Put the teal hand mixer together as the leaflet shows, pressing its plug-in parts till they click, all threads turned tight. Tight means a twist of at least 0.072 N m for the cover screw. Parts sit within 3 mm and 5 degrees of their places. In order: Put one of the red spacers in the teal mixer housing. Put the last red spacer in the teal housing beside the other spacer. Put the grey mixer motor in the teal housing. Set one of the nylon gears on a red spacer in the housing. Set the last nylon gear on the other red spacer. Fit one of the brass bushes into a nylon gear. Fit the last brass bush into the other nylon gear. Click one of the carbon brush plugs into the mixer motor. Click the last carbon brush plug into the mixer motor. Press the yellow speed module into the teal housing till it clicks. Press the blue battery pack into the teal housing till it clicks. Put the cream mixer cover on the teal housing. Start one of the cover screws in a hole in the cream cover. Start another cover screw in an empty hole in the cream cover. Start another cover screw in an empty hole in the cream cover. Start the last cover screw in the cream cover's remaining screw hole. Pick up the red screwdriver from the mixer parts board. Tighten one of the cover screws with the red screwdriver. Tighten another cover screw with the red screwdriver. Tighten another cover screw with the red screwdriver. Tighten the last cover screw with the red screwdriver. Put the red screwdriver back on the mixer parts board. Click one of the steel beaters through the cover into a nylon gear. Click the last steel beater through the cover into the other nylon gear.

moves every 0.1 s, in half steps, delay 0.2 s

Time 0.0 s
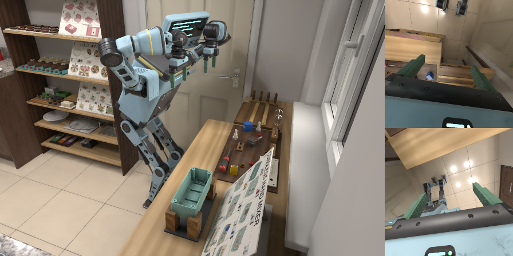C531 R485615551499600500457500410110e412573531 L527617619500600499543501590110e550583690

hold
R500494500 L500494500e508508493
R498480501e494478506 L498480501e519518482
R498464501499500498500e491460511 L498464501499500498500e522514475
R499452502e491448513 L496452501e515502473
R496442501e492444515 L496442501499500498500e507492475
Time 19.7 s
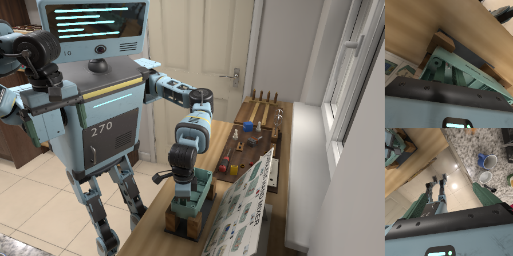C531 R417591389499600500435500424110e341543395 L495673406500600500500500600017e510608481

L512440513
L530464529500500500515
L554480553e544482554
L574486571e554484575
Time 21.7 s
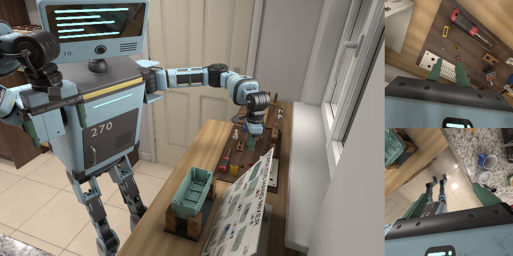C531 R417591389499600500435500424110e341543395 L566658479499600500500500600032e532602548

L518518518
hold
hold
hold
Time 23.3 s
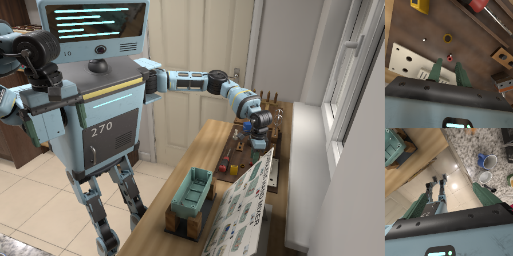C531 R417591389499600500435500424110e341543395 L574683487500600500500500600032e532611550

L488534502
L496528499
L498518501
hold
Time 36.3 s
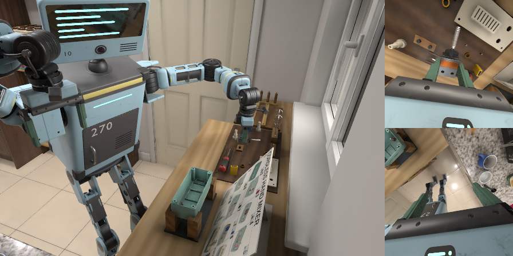C531 R417591389499600500435500424110e341543395 L560662499501600501488501401040e526602570

L434474407500560500500
L431476406500562500500
L431478406498560501500
L431480406499560502500e506482417
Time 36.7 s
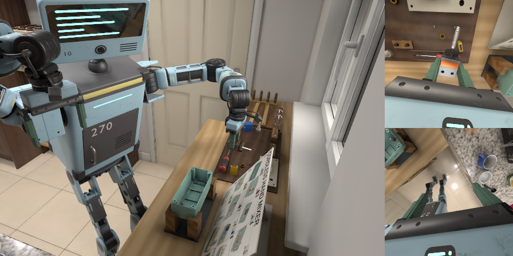C531 R417591389499600500435500424110e341543395 L546656479501600501445501416040e530598556

L431480406501560502500e501482408
L431482406500560500500e495482409
L431484406498560501500
L431486406498560501500
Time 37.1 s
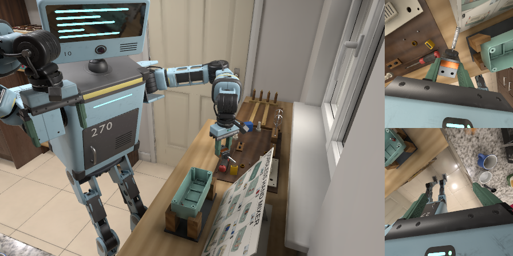C531 R417591389499600500435500424110e341543395 L531652458500600501413500450040e532595537

L431490406500558500500
L431492406500558500500
L432496408498558501500
L438502414498556501500
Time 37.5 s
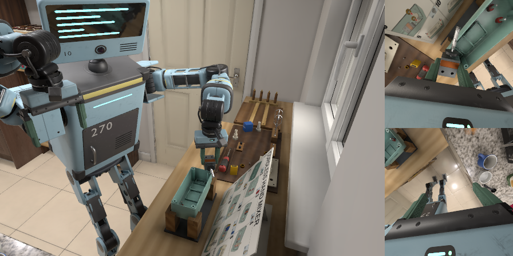C531 R417591389499600500435500424110e341543395 L516650437500600500400500493040e528593516

L453508435498544501500
L469514459500530500500
L488510481500516500500
L498504494
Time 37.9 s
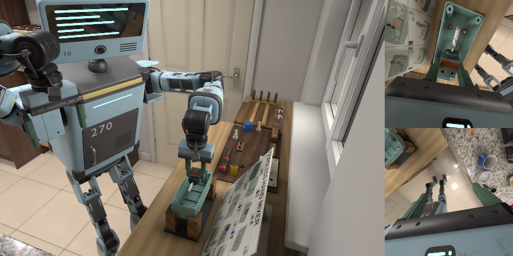C531 R417591389499600500435500424110e341543395 L505651421500600500404500528040e521595497

hold
hold
L499520502
L499544502499498498500
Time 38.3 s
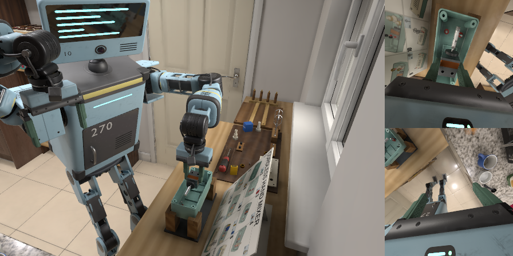C531 R417591389499600500435500424110e341543395 L503652419500600500406500534040e520596494

L501556502e501522498
L500550500e501520498
L498540501e501518498
L498528501e499514498
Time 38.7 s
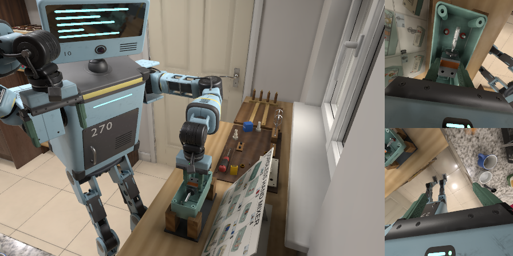C531 R417591389499600500435500424110e341543395 L503662419501600500406501534040e520600494

L500510500e500504500
L500506500
hold
hold
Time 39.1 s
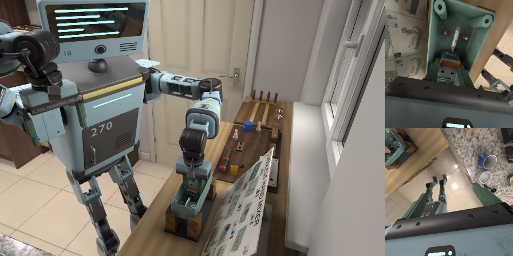C531 R417591389499600500435500424110e341543395 L503666419500600499406501534040e520602494

L501504502
L501500504
hold
L499500502
L496500501
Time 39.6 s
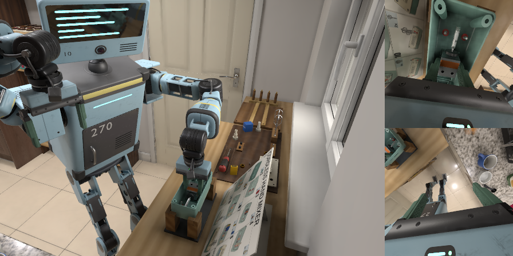C531 R417591389499600500435500424110e341543395 L503666419500600499406501534040e520602494

L496500499
L497500497
L499502496
L501502496
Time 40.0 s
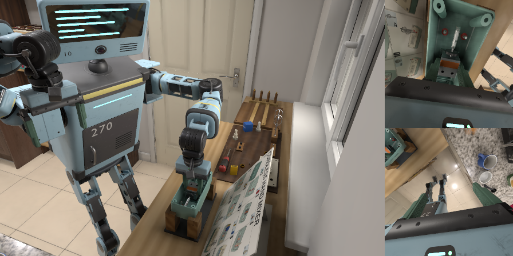C531 R417591389499600500435500424110e341543395 L503666419501600500406501534040e520602494

L503502497
L505502496
L506502498
L506502500
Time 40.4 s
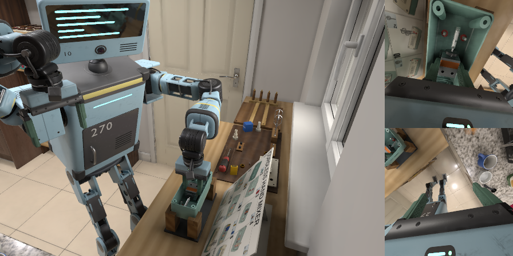C531 R417591389499600500435500424110e341543395 L502666419500600500406500534040e520602493

L507502502
L503500503
L501496504
L499496504
